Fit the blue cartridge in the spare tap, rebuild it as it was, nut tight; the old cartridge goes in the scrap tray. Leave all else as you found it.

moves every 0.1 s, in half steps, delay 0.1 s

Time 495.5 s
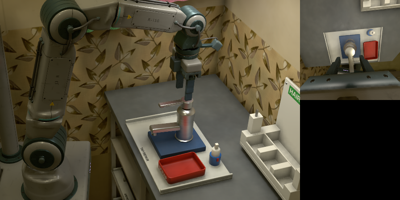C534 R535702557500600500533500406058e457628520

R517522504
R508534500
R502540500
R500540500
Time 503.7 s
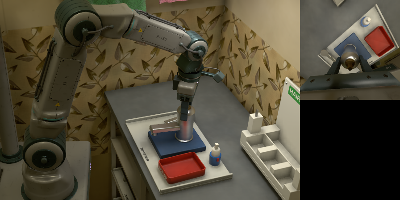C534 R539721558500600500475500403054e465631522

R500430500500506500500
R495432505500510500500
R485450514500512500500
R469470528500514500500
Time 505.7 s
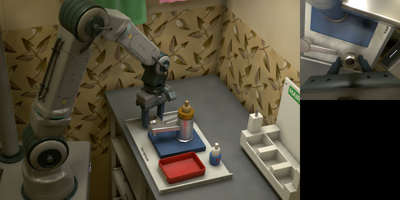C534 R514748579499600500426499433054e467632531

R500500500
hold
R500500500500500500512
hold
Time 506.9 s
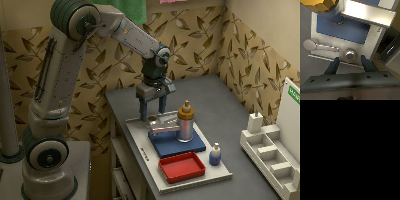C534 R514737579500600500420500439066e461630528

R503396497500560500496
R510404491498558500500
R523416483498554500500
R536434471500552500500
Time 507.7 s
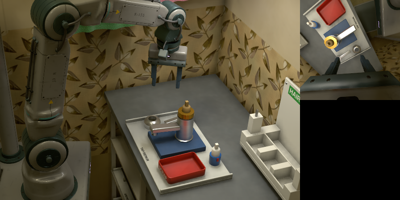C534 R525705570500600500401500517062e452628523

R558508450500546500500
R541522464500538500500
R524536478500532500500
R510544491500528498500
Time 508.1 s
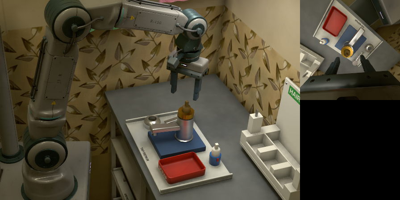C534 R537707559500600500413499550062e459629523

R502538498500522498500
R500520500500512500500
R500506500
hold
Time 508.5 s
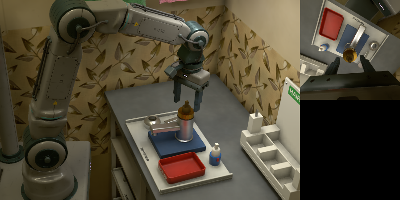C534 R539714558500600500423500563062e462630524

hold
R500512500
R500526498
R500532498
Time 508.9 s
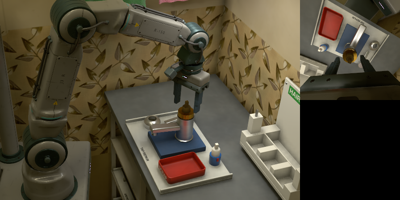C534 R539715558500600500423500563062e462630524

R500528500
R500518500
R500510500500500500460
R498504498500500500460
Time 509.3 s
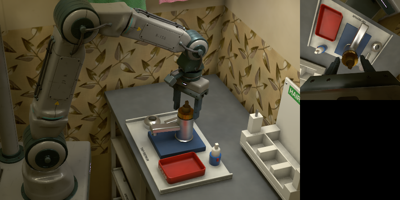C534 R539721558500600500423500563062e464630525

R500500500500500500460
R500500500500500500490
R500500500500492500490
R500500500500454500490
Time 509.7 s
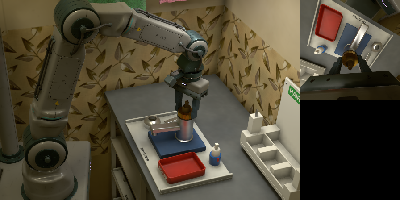C534 R539721558500600500422500563048e464630525

R500500500500410500500
R500500500500388500500
R500500500502384500500
R500500500502384500500e503500487
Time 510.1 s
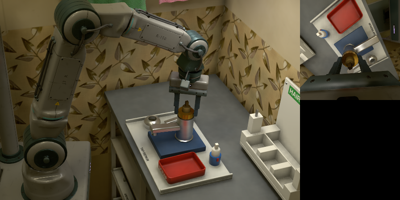C534 R538721558500600500400500503048e464631524

R500500500502386500500
R500500500502386500500
R500500500502384500500
R500500500502384500500
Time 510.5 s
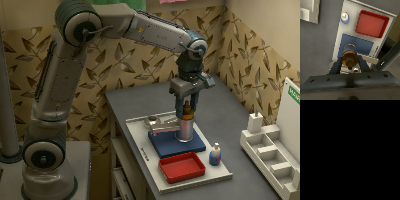C534 R538721558500600499431499427048e465631522

R500500500502384500500
R500500500502384500500
R500500500502384502500
R500498500502384502500
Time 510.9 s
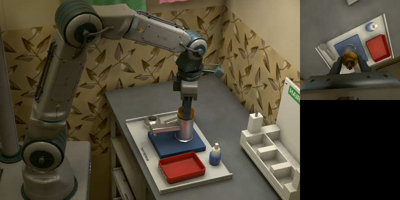C534 R538721558500600499510499401048e466631521

R500498500504384501500
R500498500504384501500
R500498500504386501500
R500498500502386502500
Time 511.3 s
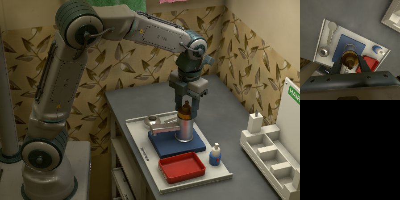C534 R538721558501600499582499442048e466631519

R500498502502384502500
R500498502503384503500e511502483
R498498500503384503500
R498498500500384502500
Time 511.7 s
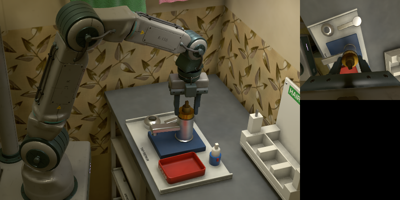C534 R539721558501600500597499523048e467631517

R498498500500384502500
R498498500500384502500
R498498500500392502500
R498498500500432502500
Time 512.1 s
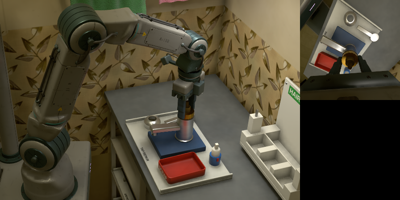C534 R539721558501600500547499588048e468631514

R498498500500474502500
hold
hold
R498498500500500500510
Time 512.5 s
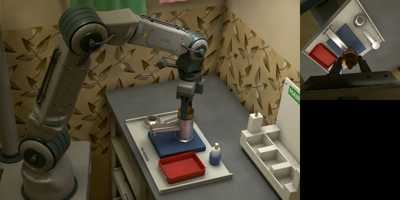C534 R539721558500600500528500596048e469632513

hold
hold
R502500500500502502500
R502500500500510502500
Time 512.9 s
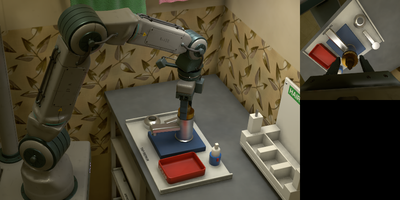C534 R538721558501600500528500596058e469631513

R500500500500550500500
R500500500498594500500
R498500500498616500500
R500500500498622500500
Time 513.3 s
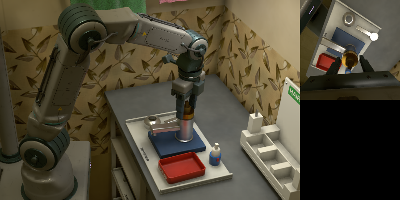C534 R538721558500600500568500573058e468631515

R500500498500622500500
R500500500500622500500
R500500500498622500500
R500500500498620500500
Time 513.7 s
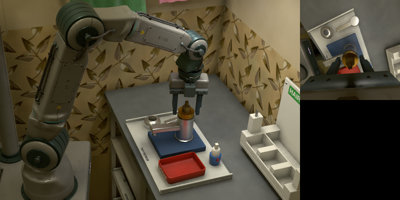C534 R538721558500600500600500492058e467631517

R500500500500620500500
R500500500500622500500
R500500500500622500500
R500500500500622500500
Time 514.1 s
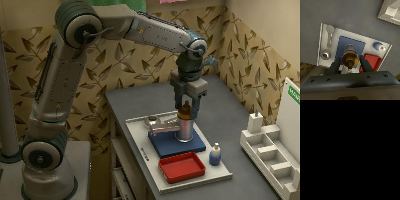C534 R538721558500600500556500417058e466631520

R500500500500622502500
R500500500498622502500
R500502500498620500500
R500500500498620500500e498500500
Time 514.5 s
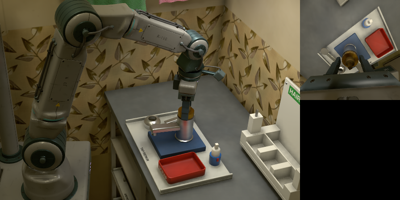C534 R539721558500600500470500404058e465631521

R500500500500622500500
R500500498500622500500
R498500500500622500500
R500500500498622500500
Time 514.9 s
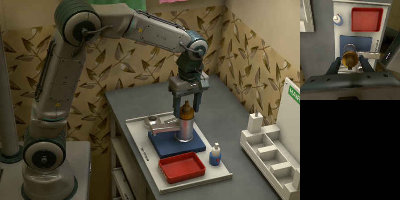C534 R538721558500600500407500463058e465631522

R502500500498620500500
R500500500500612500460
R498500500500572500460
R500500498500528500460
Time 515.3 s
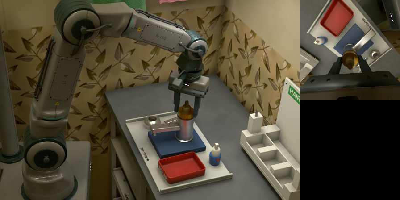C534 R539721558500600500410500544049e464630524

R500500500500504500490
R500500500500492500490
R500500500500450500490
R500500500500404500500
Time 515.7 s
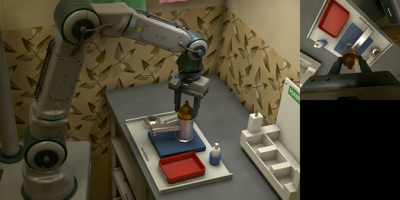C534 R539721558500600500410500543048e464630524

R500500500500382500500
R500500500502380500500
R500500500502378500500
R500500500502378500500
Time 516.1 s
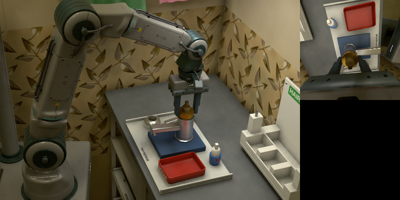C534 R538721558500600500408500461048e465631523

R500500500502378500500
R500500500502378500500
R500500500502378500500
R500500500502378500500
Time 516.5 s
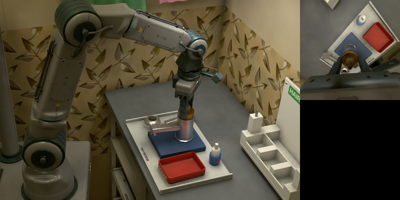C534 R538721558500600499463499407048e465631522

R500500500502378502500
R500500500502380502500e507500484
R500500500504380501500
R500500500504378501500
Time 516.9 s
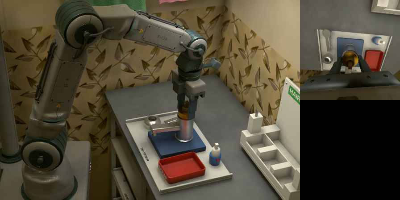C534 R538721558500600499559499419048e466631520

R500500502502378502500
R500500502502378502500
R500500502502378502500
R500500502502378502500
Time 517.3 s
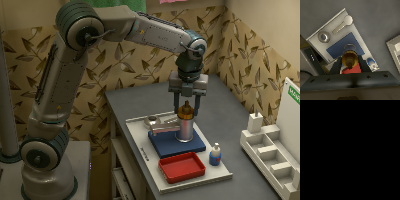C534 R539721558501600499600499495048e467631517

R498500500500378502500
R498500500500378502500
R498500500500378502500
R498500500500386502500
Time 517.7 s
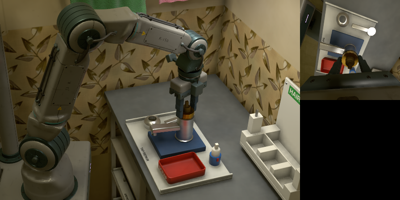C534 R539721558501600500566499575048e468631515

R498500500500428502500
hold
hold
hold
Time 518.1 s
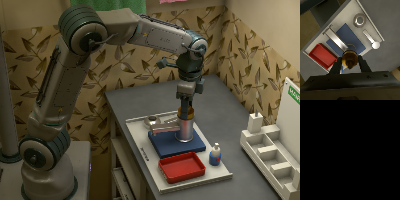C534 R539721558501600500528500596048e469631513

R498500500500500502510
hold
hold
hold
R502500500500528500500
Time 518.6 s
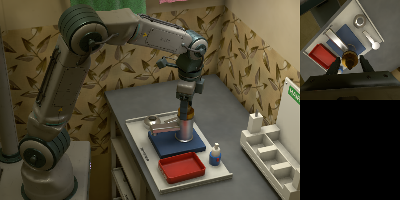C534 R538721558500600500528500596058e469632513

R500500500498574500500
R500498500498608500500
R500498500498620500500
R500500500500622500500
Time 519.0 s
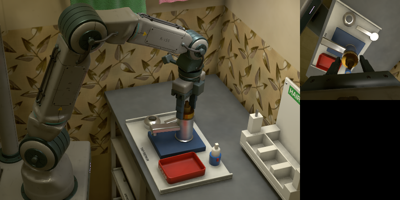C534 R538721558500600500559500580058e468631515

R500502500500622500500
R500500498498622500500
R500500498498622500500
R500500500500622500500
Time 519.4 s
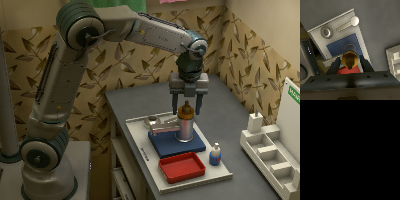C534 R538721558500600500600500492058e467631518

R500500500500622500500
R500500500498620500500
R500500500498620500500
R500500500500622500500
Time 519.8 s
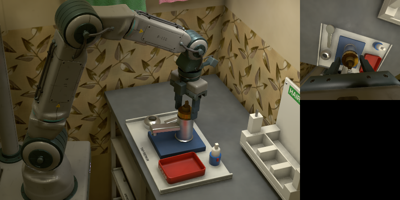C534 R538721558500600500556500417058e466631520

R500498500500622500500
R500500500500622500500
R500500500500622500500
R500500500500622500500e500502500
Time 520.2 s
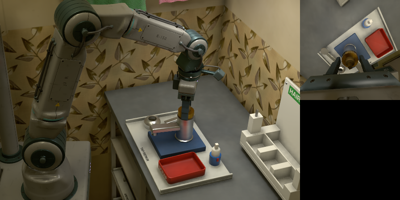C534 R538721558500600500482500402058e465630522

R500500500500622500500
R500500498500622500500
R500498500500620500500
R500500500498620500500
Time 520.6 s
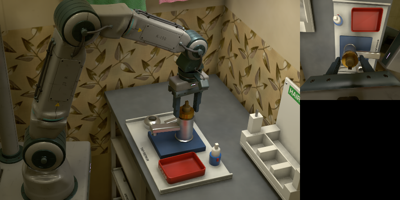C534 R538721558500600500407500464058e464631522

R500500500498622502500
R500500500500596500460
R500500500500548500460
R500500500500512500460
